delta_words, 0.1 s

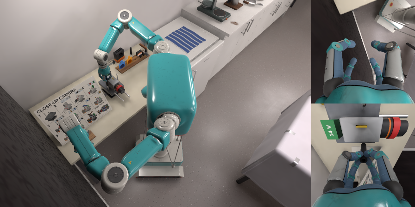R -310 1063 923, -2 100 -2, 1 -2 -100, 9, tips 0 -9 122, 11 0 122, 0 13 122, -12 0 122. L -320 933 373, 0 100 0, 28 0 96, 53, tips 0 33 123, 33 0 123, 0 -33 123, -33 0 123. Base. Camera 2064, 4 83 56, 100 -4 0

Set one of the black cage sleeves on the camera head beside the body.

R left 1 down 19 tipaway 0 close 9t500535465i457500446m500455444r543500443 L right 0 close 1t500500500i500500500m500500500r500500500 B500500500
